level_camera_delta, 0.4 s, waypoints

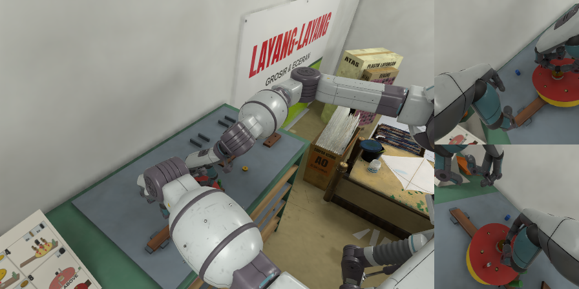R -17 726 672, 1 100 0, -95 1 30, 3, tips 25 41 133, 27 71 135, 8 56 78. L -135 676 531, 1 100 -1, 64 -1 -76, 27, tips 24 -25 133, 25 -91 135, 8 -54 93. Base. Camera 1677, 4 63 78, 100 -7 0

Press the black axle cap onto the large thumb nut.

R500494500500500500498t500503499i500498499m500500501 L500500500500500500501t501500500i500500500m500500500 B500500500
